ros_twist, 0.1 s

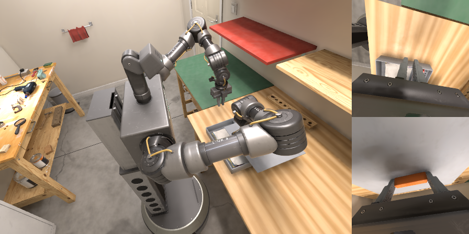R 554 -82 104, 52 8 -85, -15 99 0, 80. L 442 191 138, -1 0 -100, 99 14 -1, 15. Base. Camera 155 -582 860, 1 72 -70, 97 -16 -16

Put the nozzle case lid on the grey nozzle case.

right_twist: {linear: {x: -0.128, y: 0.088, z: 0.007}, angular: {x: 0.00, y: 0.00, z: 0.00}}
right_gripper: {position: 0.061}
left_twist: {linear: {x: 0.000, y: 0.000, z: 0.000}, angular: {x: 0.00, y: 0.00, z: 0.00}}
left_gripper: {position: 0.015}
cmd_vel: {linear: {x: 0.000, y: 0.000}, angular: {z: 0.00}}
